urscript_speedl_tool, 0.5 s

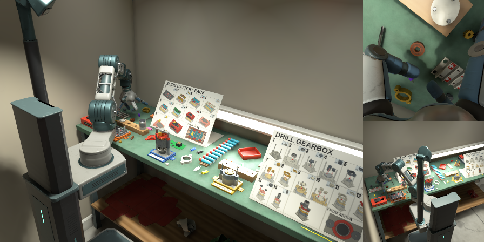R -320 747 1778, 10 99 8, -64 0 77, 24, tips 0 -22 128, 124 0 138, 0 21 127, -124 0 138. Base. Camera 791, 1 41 91, 100 -1 0

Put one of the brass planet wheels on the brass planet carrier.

speedl(in_tool([0.098, 0.009, -0.026, 0.04, 0.12, 0.97]), a=5)
rq_move(220)
set_thumb([0.000, 0.002, 0.000])
set_index([0.000, 0.000, 0.000])
set_middle([0.000, -0.002, 0.000])
set_ring([0.000, 0.000, 0.000])
set_base([0.000, 0.000, 0.000])
